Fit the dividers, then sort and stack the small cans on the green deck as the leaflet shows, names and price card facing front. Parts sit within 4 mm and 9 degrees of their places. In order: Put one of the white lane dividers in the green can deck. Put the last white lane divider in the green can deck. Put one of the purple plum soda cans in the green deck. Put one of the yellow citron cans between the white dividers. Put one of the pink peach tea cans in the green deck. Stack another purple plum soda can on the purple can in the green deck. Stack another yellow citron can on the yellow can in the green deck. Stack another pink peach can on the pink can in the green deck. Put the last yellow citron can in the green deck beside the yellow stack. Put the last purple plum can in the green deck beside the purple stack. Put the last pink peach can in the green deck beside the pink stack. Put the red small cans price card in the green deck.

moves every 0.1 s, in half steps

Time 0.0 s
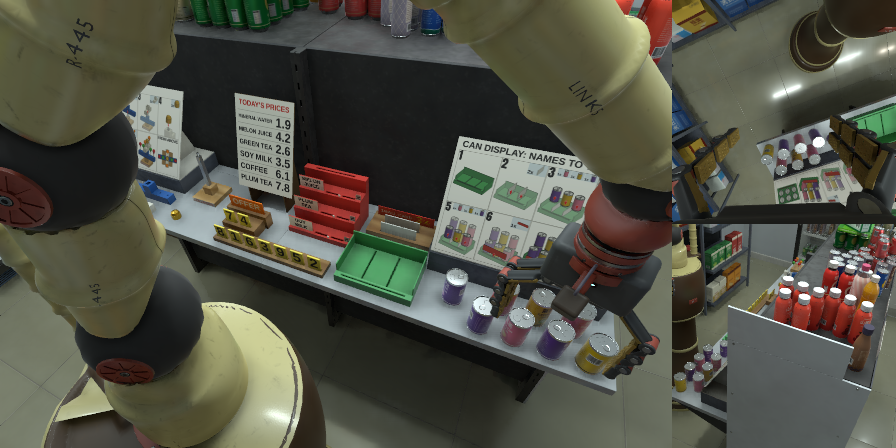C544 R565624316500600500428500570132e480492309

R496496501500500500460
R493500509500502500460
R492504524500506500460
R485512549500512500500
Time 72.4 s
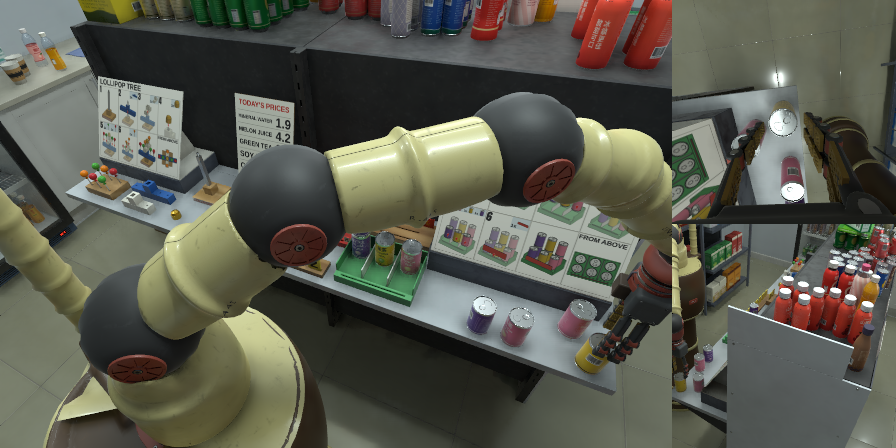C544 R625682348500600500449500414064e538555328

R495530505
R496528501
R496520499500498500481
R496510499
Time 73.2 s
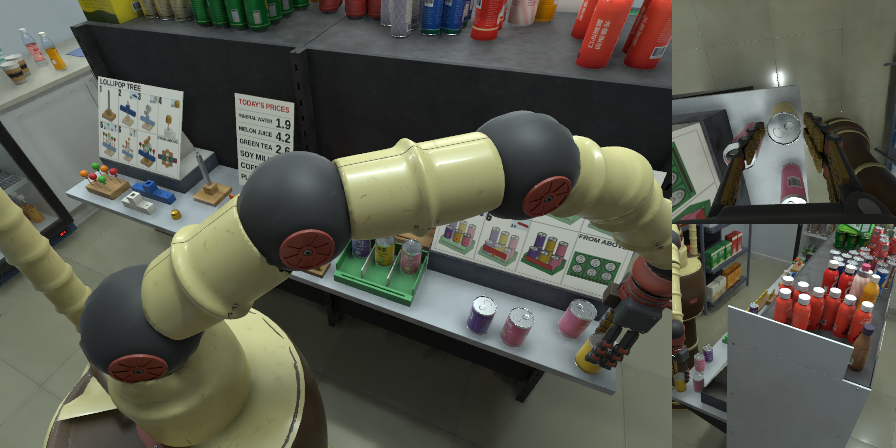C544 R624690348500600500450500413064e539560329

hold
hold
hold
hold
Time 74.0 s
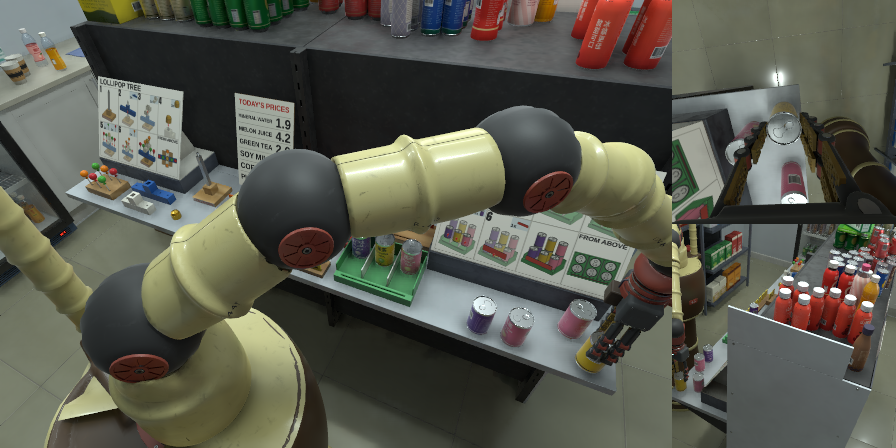C544 R624687349500600500450500414051e539558329

R488406504500508500500
R476402516500520500500
R462414526498534500500
R446438541496550503500
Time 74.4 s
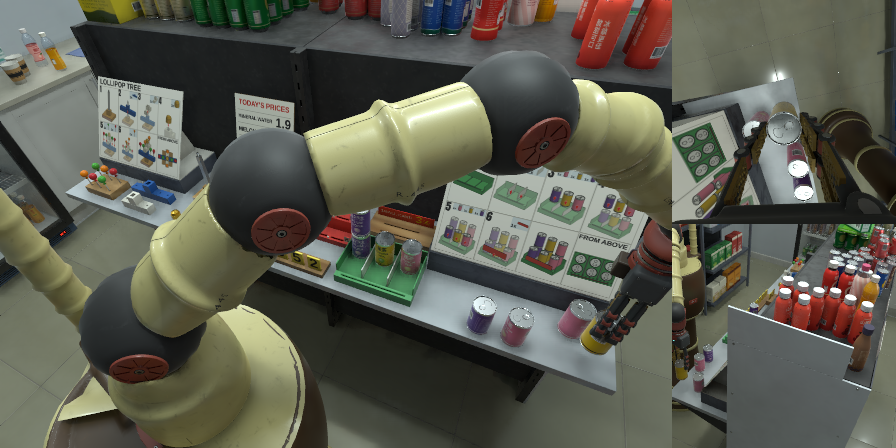C544 R620669351500600500438500422051e532544329

R435458551496564503500
R427478554496572501500
R426484554496574501500
R424486555498574500500
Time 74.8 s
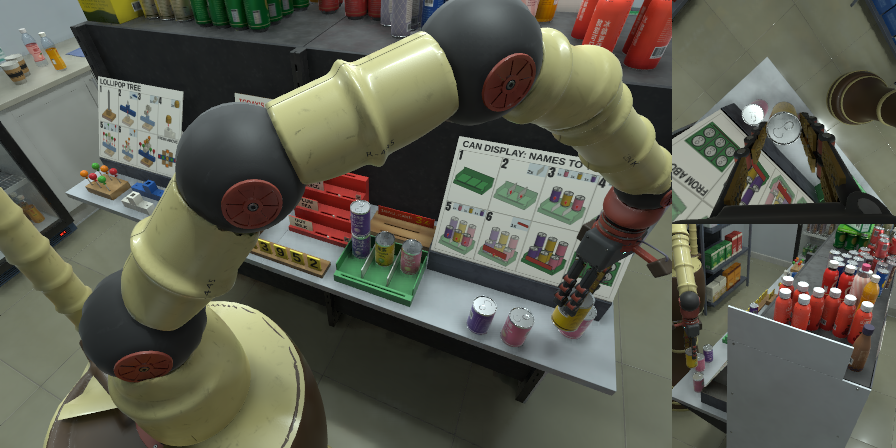C544 R606664362499600497408498460051e524534335

R426484554498572500500
R426486554496572499500
R426486554496574499500
R426488554496574499500
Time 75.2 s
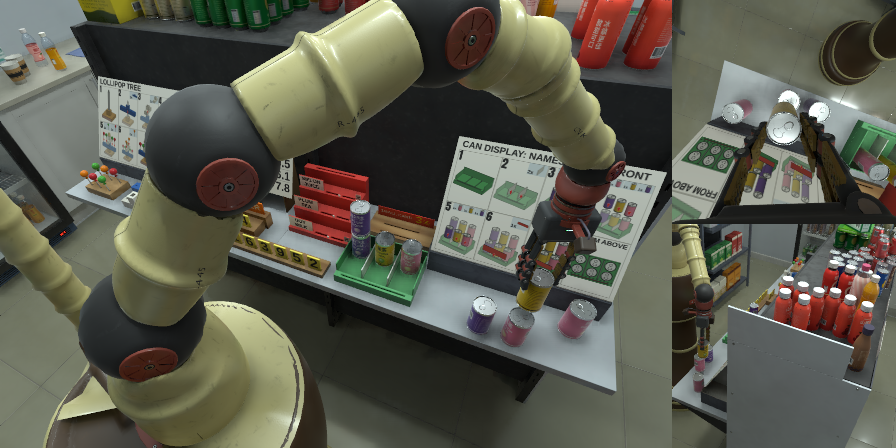C544 R593662372499600495400499505051e516528342

R426488554496574499500
R427486554496574499500
R426486554496574499500
R426486554495574497500
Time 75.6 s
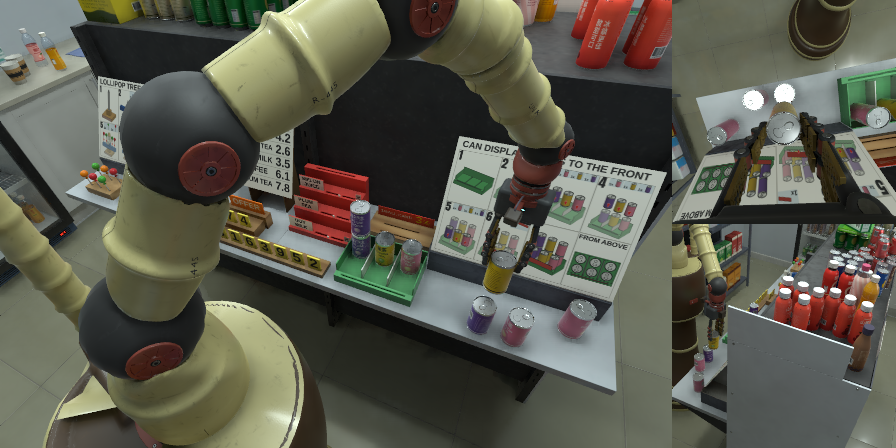C544 R577660385497600493421502561051e508524348

R426488554495574497500
R427486554495574497500
R427486552495574497500
R427486552493572495500
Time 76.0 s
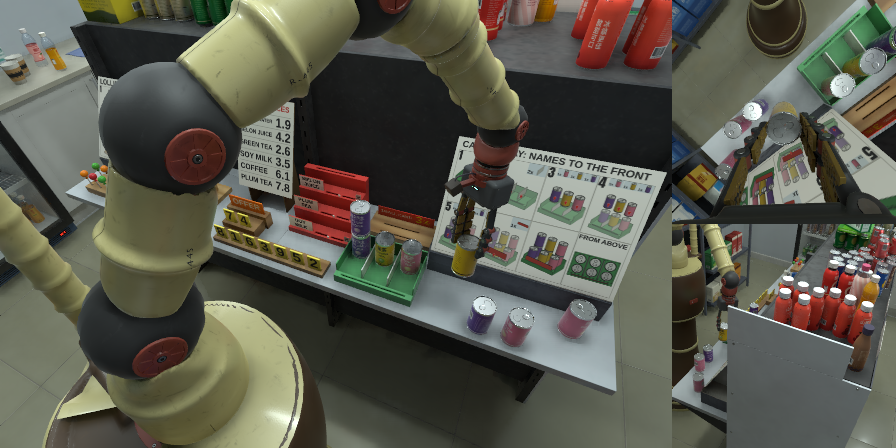C544 R562659396496599490463507593051e501520354

R425486552493572495500
R425488552493574495500
R427486552495574493500
R429488550495574493500
